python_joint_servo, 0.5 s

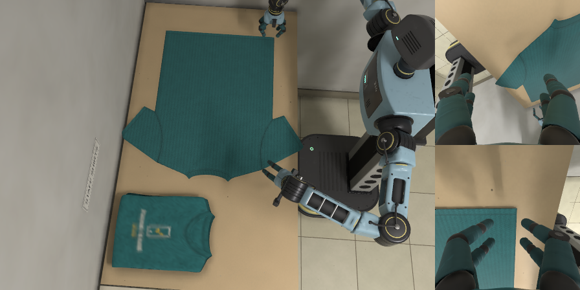R joints 108 75 -123 100 -88 74 24, 445 -401 81, 0 0 -100, -100 0 0, 43, tips 19 -30 131, 19 30 131, -19 29 131, -19 -30 131. L joints 32 87 -32 114 -67 77 -4, 401 297 168, 3 -48 -87, 89 -38 24, 112, tips 19 66 131, 19 -66 131, -19 -66 131, -19 66 131. Torso joints 683. Base. Camera 623 810 1651, 1 -38 -92, -100 -7 1
right.servo_j([1.885, 1.306, -2.148, 1.750, -1.534, 1.284, 0.416])
right.gripper.move(0.043)
right.move_thumb(0.019, -0.030, 0.131)
right.move_index(0.019, 0.030, 0.131)
right.move_middle(-0.019, 0.029, 0.131)
right.move_ring(-0.019, -0.030, 0.131)
left.servo_j([0.556, 1.520, -0.562, 1.990, -1.164, 1.345, -0.064])
left.gripper.move(0.112)
left.move_thumb(0.019, 0.066, 0.131)
left.move_index(0.019, -0.066, 0.131)
left.move_middle(-0.019, -0.066, 0.131)
left.move_ring(-0.019, 0.066, 0.131)
torso.move(0.683)
base.move(0.000, 0.000, 0.000)

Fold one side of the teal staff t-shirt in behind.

right.servo_j([1.886, 1.307, -2.150, 1.752, -1.535, 1.283, 0.418])
right.gripper.move(0.044)
right.move_middle(-0.019, 0.030, 0.131)
left.servo_j([1.364, 1.059, -1.345, 2.082, -1.290, 1.350, 0.749])
